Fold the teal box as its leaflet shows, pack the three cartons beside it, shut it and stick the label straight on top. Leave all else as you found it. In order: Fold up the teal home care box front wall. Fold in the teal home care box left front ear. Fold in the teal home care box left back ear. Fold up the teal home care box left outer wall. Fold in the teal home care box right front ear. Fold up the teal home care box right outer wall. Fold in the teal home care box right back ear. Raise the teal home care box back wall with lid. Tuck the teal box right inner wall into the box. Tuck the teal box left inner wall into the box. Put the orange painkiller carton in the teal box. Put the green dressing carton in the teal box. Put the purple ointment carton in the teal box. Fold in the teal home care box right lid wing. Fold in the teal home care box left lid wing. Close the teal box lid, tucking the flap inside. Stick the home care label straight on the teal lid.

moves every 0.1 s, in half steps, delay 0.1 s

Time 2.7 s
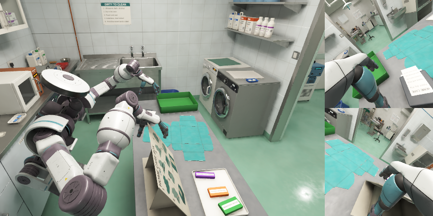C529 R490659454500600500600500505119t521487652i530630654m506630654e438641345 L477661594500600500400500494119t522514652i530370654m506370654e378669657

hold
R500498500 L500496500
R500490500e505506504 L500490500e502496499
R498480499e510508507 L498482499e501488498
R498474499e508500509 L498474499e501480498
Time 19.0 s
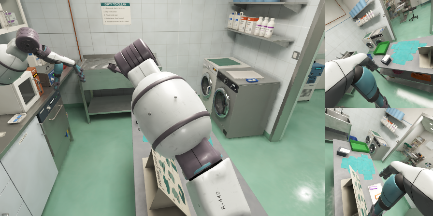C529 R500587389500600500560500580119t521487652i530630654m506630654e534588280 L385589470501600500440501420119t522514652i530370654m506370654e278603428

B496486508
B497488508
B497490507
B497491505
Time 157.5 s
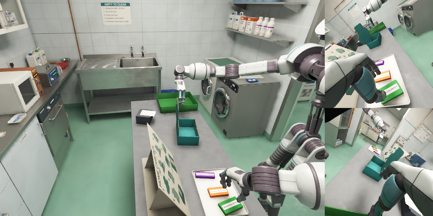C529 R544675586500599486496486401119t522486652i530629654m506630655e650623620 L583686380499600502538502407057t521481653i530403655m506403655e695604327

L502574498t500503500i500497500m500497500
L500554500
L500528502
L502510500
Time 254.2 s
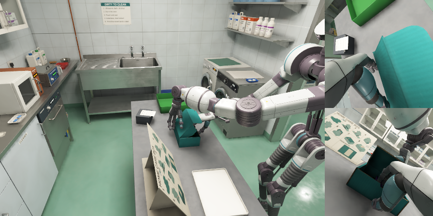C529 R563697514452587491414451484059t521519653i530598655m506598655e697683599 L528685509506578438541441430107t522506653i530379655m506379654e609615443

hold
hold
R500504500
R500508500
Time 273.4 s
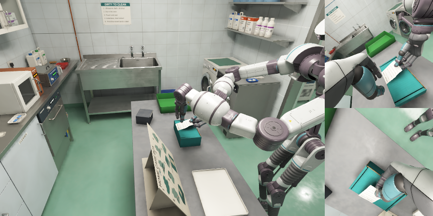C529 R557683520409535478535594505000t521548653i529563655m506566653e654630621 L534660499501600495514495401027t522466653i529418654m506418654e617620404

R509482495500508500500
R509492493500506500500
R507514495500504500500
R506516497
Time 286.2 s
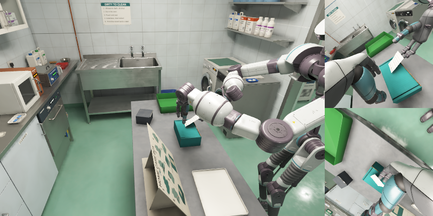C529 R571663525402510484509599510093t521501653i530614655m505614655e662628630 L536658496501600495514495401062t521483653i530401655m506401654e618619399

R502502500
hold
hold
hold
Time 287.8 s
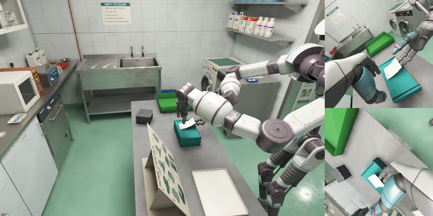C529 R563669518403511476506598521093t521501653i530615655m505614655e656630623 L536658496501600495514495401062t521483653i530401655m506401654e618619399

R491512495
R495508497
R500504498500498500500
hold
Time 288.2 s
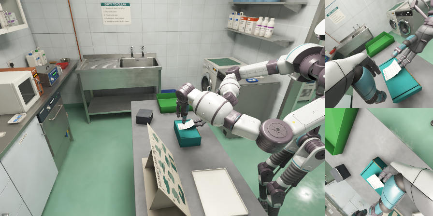C529 R562671517404511475506597522093t521501653i530614655m505614655e655630622 L536658496501600495514495401062t521483653i530401655m506401654e618619399

R500498502500500500500
hold
hold
R498496502500494500500
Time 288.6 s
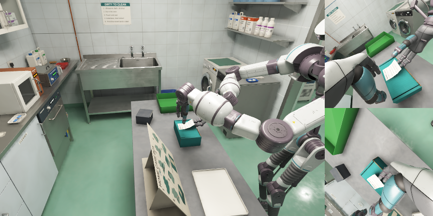C529 R562671517404511475505597522093t521501653i530614655m505614655e655630622 L536658496501600495514495401062t521483653i530401655m506401654e618619399

R499494508500490500500
R499498510500488500500
R499506510500488500500
R499506506500492500500
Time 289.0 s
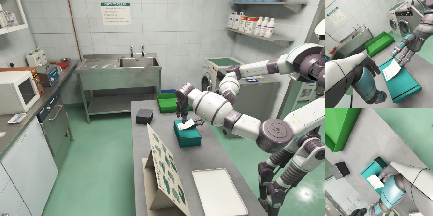C529 R562671518406511468504597523093t521501653i530614655m505614655e658627626 L536658496501600495514495401062t521483653i530401655m506401654e618619399

hold
R500500500
hold
L500502502t500497500i500502500m500502500
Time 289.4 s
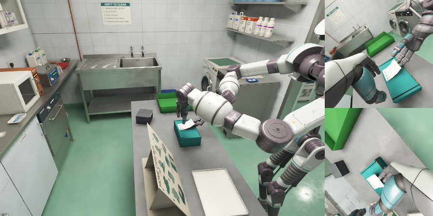C529 R562671518406511466503597523093t521501653i530614655m505614655e659627627 L536658496501600495514495401062t521483653i530401655m506401654e618619399

L501508508i500501500m500501500
L502516516502500500500t501493500i500504500m500502500
Ri500501500 L501522524t500497500m500502500
L502526530502500502500t500496500i500505500m500505500
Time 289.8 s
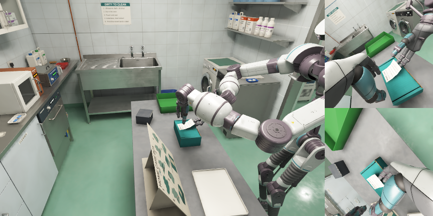C529 R562671519406511466503597523093t521501653i530615655m505614655e659627627 L536661499501600496514496401054t522478653i530404655m506403654e618621401

L505528532504500501500t500497500i500505500m500505500
L505530532504500501500t500497500i500506500m500505500
L503530532504500501500t500497500i500505500m500505500
L503530532504500501500t500497500i500505500m500505500
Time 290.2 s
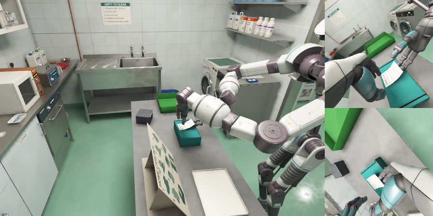C529 R562671519406511466503597523094t521501653i530615655m505614655e659627627 L537668506500600499514499401045t522475653i530411655m506409654e618625405

L503530532t500497500i500505500m500505500e500512516
Ri500499500 L505532532504500499500t500496500i500505500m500505500e501512518
L504532530t500496500i500504500m500505500e503516518
L504534526504500501500t500496500i500503500m500505500e504518516
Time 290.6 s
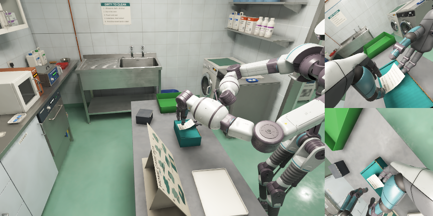C529 R562671519406511466503597523093t521501653i530615655m505614655e659627627 L537674513500600501514501401036t522472653i530416655m506414654e618627409

L503536520t500496500m500503500
L501536510t500499500m500499500
L503536504t500497499i500503499m500501499
L504534501t499499500i499500500m500501500
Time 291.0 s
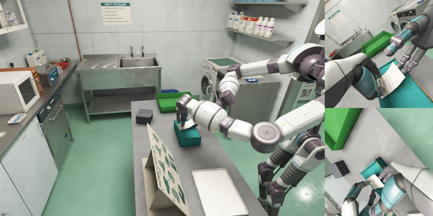C529 R562671519406511466503597523093t521501653i530614655m505614655e659627627 L538683516500600502514502401030t522468653i530419655m506417654e620632412

L502528500t500499500i500501500m500501500
L502526500t500496499i500502499
L502518500t500492499i500505499m500502500
Lt499500500i500499500m500500501
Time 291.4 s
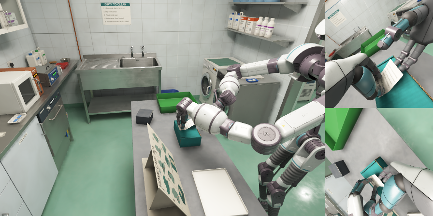C529 R562671518406511466503597523093t521501653i530615655m505614655e659627627 L538686516499600502514502401026t522466652i530420654m506418654e620633412

Lt500502501
Lt500498500i500499500m500501500
hold
R505498503 Lt500498500
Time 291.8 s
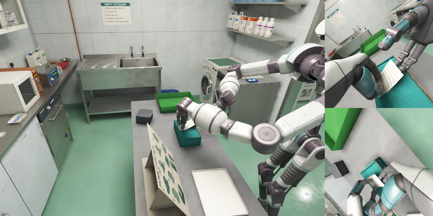C529 R562671518406511466503597523093t521501653i530615655m505614655e659627627 L538686516499600501514502401025t521465652i530420654m506420654e620633413

R515496504 Lm500499500
R521496505 Lt500499500i500499500
R523496505 Lt499502500
R525496504 Lt498502501
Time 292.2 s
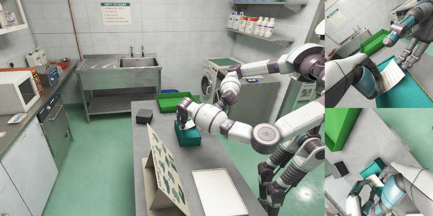C529 R566671519406511466503597523093t521501653i530615655m505614655e660627628 L539686516500600502514502401022t523463652i530420654m506420654e620633413

R525496503 L498516500
R529494504 Lt499500500i500501500
R527496506 Lt499500500
R515498504
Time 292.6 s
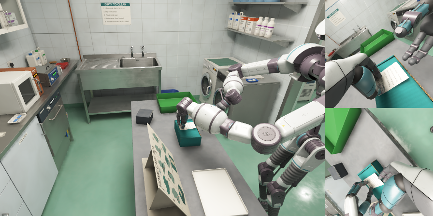C529 R573670520406511466503597523093t521501653i530614655m505614655e663627630 L539686516500600502514502401023t523463652i530420654m506419654e620633413

R502500500
hold
Li500499500
hold
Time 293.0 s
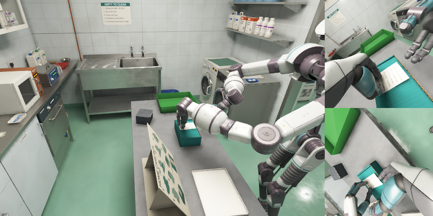C529 R574670520406511466503597523093t521501653i530614655m505614655e664627631 L538686516500600502514502401023t523463652i530421654m506419654e620633413

hold
R496500501
R494500501 Li500501500
hold
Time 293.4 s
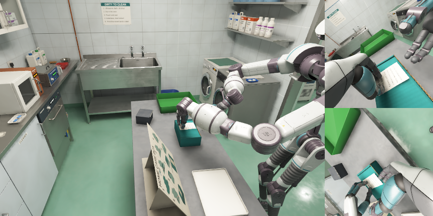C529 R574670520406511466503597523093t521501653i530614655m505614655e664627631 L538686516499600502514502401023t523463652i530420654m506419654e620633413

hold
hold
R504492514 L500496500498500502500
R512482531 L506478501495500505500
R521470546 L527476506
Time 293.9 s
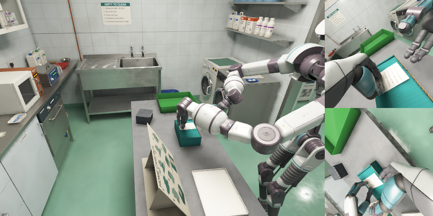C529 R574669522406511466504597523093t521501653i530614655m505614655e666625634 L539685516499600500514500401023t522463652i530421654m506419654e620633412

R530464552 L546492508t499503501i500497501m500499500
R532468554 L537516503
R519480534 L512514500
hold
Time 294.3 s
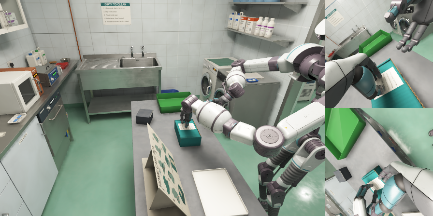C529 R580661533406511466503597523093t521501653i530614655m505614655e675619643 L546684517497600499514500401027t522466653i530418655m506418654e622634408

hold
hold
hold
hold
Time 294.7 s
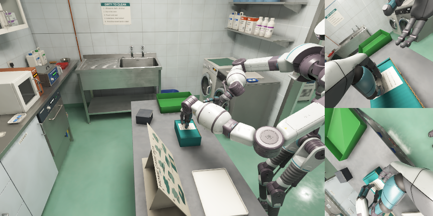C529 R580661533406511466503597523093t521501653i530614655m505614655e674619643 L545685517497600499514500401027t521466653i530418655m506418654e622634408

hold
L500504500
hold
R503496506 L500504500
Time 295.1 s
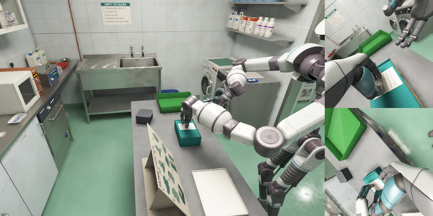C529 R580661533406511466503597523093t521501653i530614655m505614655e675619643 L545684517497600499514500401028t521466653i530418655m506418654e622634408

R516484526 L500514500
R526478539 L500524502
R518486528 L502518502
L502510502
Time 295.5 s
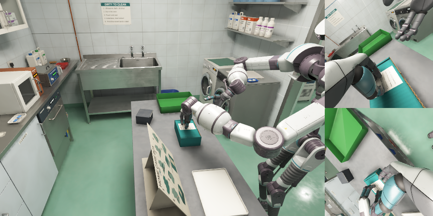C529 R584657539406511467503597523093t521501653i530614655m505614655e680615647 L545686517497600500514500401028t521467653i530419655m506418654e622635409

L502490500t501499500
L510476501
L529478504
L543496506
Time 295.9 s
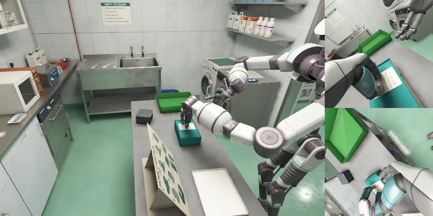C529 R583658539407511466504597523093t521501653i530614655m505614655e680615647 L546684517497600499514500401028t521466653i530418655m506418654e622634408

L531516504
L508524501
L498526500
L498520500
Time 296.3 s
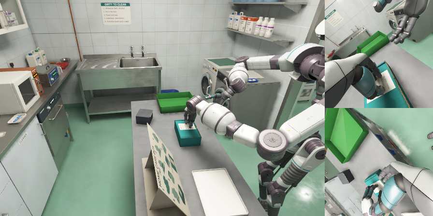C529 R584657539406511466503597523093t521501653i530614655m505614655e680615647 L552686518497600499514500401027t521466653i530418655m506418654e624637405

L500514500
L500508500
L502488500
L508474501
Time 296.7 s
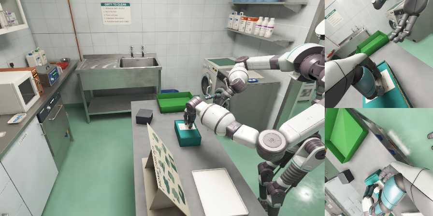C529 R584658539406511466504597523093t521501653i530614655m505614655e680615647 L552686518498600499514500401027t521466653i530419655m506418654e624637405

L527476504e502490484
R502498500 L539498504e507500481
L529518502e509510491
L508524501e506512499
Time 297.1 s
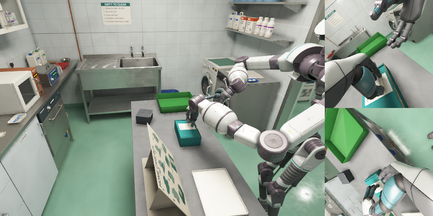C529 R584658539406511466503597523093t521501653i530614655m505614655e680615647 L557683519497600499514500401027t521466653i530418655m506418654e625637402

L498520500e505508503
L498520500e505506503
L500512500e502504502
Le500504500
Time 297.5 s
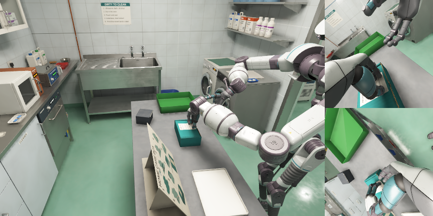C529 R583657539406511466503597523093t521501653i530614655m505614655e680615647 L557686519497600500514500401027t522466653i530419655m506418654e626637403

hold
hold
L500494500t500501500i500498500m500499500
L498474498t500502500i500496500m500498500
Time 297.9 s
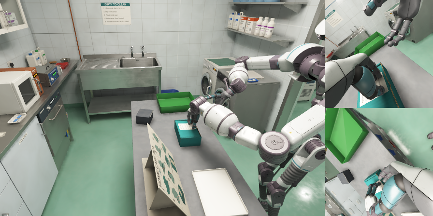C529 R584658539406511466503597523093t521501653i530614655m505614655e680615647 L558686519497600500514500401027t521466653i530419655m506418654e625637403

L491450491t500506500i500493500m500495500
L481438482t500502500i500499500m500499500
L471446468498502498500t500504500i500497500m500496500
L457452454497500496500t500501500i500499500m500498500
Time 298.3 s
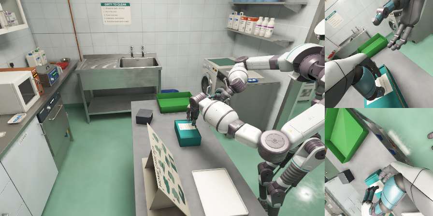C529 R583657539406511466503597523093t521501653i530614655m505614655e680615647 L555676516497600499514500401035t521470653i530414655m506415654e623632401

L443450444497500496500t500505500i500495500m500495500
L439450440495500497500t500501500i500499500m500499500
L441450444495500497500t500504500i500497500m500496500
L450456451t500502500i500499500m500499500
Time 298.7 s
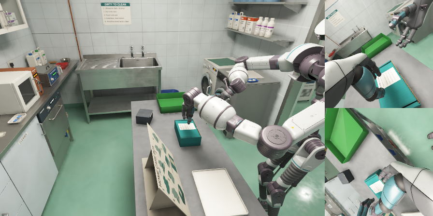C529 R583657539406511466503597523093t521501653i530614655m505614655e680615647 L544666506499600497513497401042t521473653i530411655m506411654e621626400

L462468461498500498500t500505500i500496500m500495500e488468500
L474478471t500507500i500493500m500493500
L486488486498500500500t500508500i500492500m500492500
Li500494500
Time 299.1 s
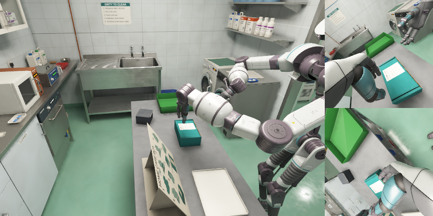C529 R583657539406511466503597523093t521501653i530614655m505614655e680615647 L536658497501600496513496401050t521477653i530407655m506406654e618619400

L500500502
hold
hold
hold
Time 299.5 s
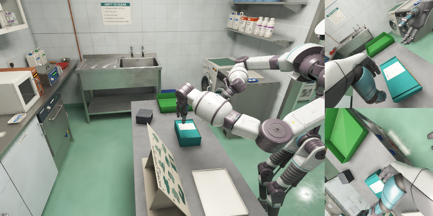C529 R583657539406511466503597523093t521501653i530614655m505614655e680615647 L535658496501600495513495401061t521483653i530401655m506401654e618619400

hold
hold
hold
hold
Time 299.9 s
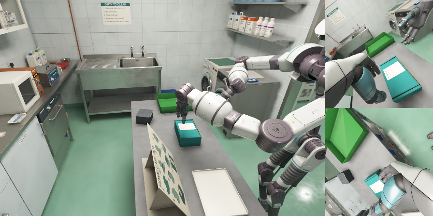C529 R583657539406511466503597523093t521501653i530614655m505614655e680615647 L535658496501600495513495401061t521483653i530401655m506401654e618619400

hold
hold
hold
hold
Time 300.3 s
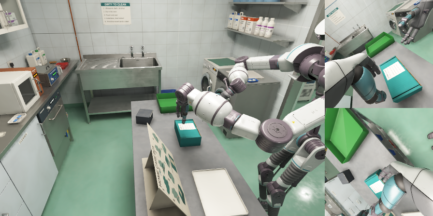C529 R583657539406511466503597523093t521501653i530614655m505614655e680615647 L535658496501600495513495401061t521483653i530401655m506401654e618619400

done
